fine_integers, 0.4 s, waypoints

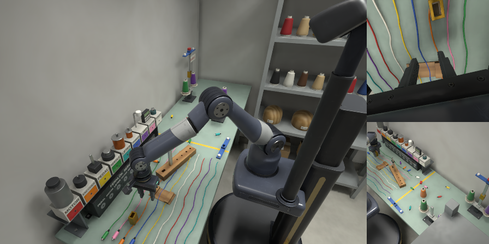R 488 377 90, 0 0 -100, 99 13 0, 40. Base. Camera 125 785 830, 34 -75 -57, -92 -40 -2
48753,37661,9022,20752,23569,-67,3992,0,0,0

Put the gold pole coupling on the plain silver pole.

51737,45749,7461,21056,23279,-55,3992,-3,4,0
